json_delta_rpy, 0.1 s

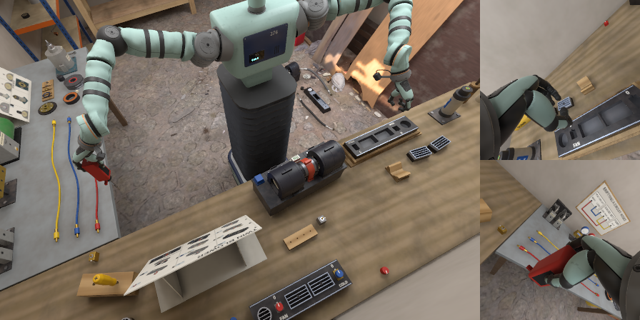R 252 -751 309, 0 0 -100, -20 -98 0, 36, tips 13 14 105, 17 62 105, 4 63 105. L 468 379 241, 0 0 -100, -99 -17 0, 9, tips 14 -24 91, 15 -55 91, 5 -37 62. Base. Camera 876 -418 992, -52 16 -84, 41 91 -8

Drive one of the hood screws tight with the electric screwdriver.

{"right": {"position": {"x": 16.8, "y": 11.0, "z": 3.7}, "rotation": {"roll": 0.1, "pitch": -0.4, "yaw": 4.3}, "grip": 0.26, "thumb": {"thumb_x": -1.5, "thumb_y": 0.8, "thumb_z": -0.9}}, "left": {"position": {"x": -0.1, "y": 0.3, "z": -0.1}}}
